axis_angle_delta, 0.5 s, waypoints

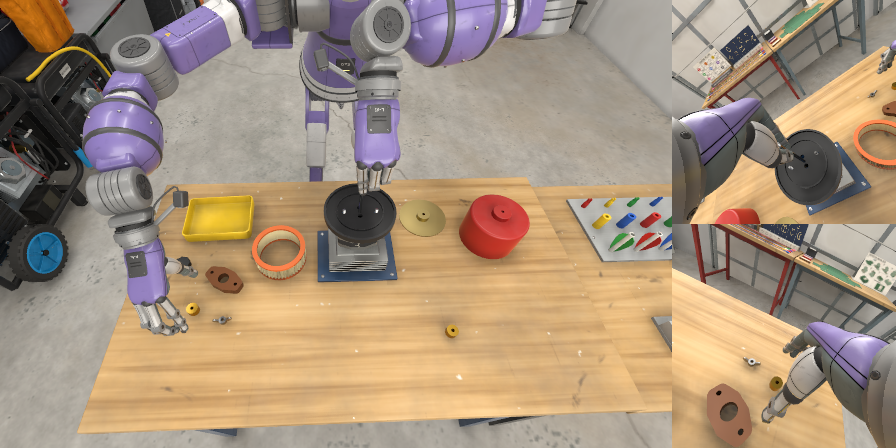R 693 -325 58, 0 21 -98, 100 1 0, 92, tips 15 -9 124, 21 98 127, 4 98 125, -12 100 122. L 571 3 230, 0 0 -100, -100 -1 0, 0, tips 15 -37 125, 16 -53 126, 6 -45 66, -10 -41 59. Base. Camera 939 -57 631, -59 2 -81, 3 100 1

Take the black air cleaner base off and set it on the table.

right position: -1.1 2.8 1.2; rotation: -0.91 -0.41 -0.03 1.1; gripper: 6.1; thumb: 0.0 1.8 0.1; index: 0.0 -1.3 -0.1; middle: 0.0 -1.5 0.0; ring: 0.0 -1.5 0.0
left position: 0.2 0.9 3.0; gripper: 0.1; thumb: 0.1 -0.9 -0.2; index: 0.1 0.7 -0.3; middle: 0.0 0.0 0.0; ring: 0.0 0.0 0.0
base: 0.0 0.0 0.0
